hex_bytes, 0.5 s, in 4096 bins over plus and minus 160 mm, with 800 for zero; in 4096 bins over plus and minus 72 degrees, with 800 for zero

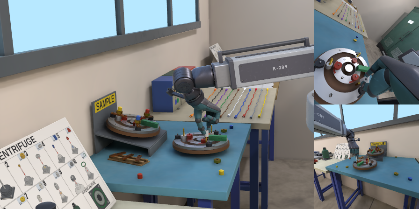R 156 427 1523, 2 100 1, 77 -2 64, 0, tips 15 37 122, 16 62 122, 7 33 70, -8 29 64, -17 31 57. Base. Camera 1369, -1 21 98, 100 4 0

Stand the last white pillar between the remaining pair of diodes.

7FB7F99B0800800800FF180E8017FF8008008008008067F1800800800800800800800800800
